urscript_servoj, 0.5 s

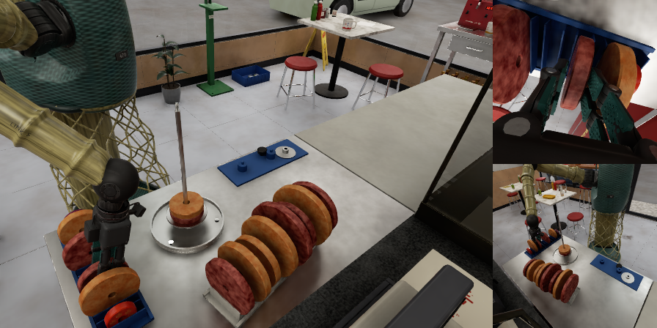R joints 133 55 12 102 -81 -62 -34, 640 -596 107, -14 -25 -96, 89 -46 -1, 29. Torso joints 684. Camera 1090 -872 744, -31 73 -60, 90 42 5
servoj([2.3290, 0.9634, 0.2133, 1.7718, -1.4164, -1.0905, -0.5886])
rq_move(189)
set_torso([0.684])

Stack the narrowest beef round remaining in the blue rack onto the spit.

servoj([2.3075, 0.9627, 0.2094, 1.7638, -1.4223, -1.0680, -0.5880])
rq_move(221)
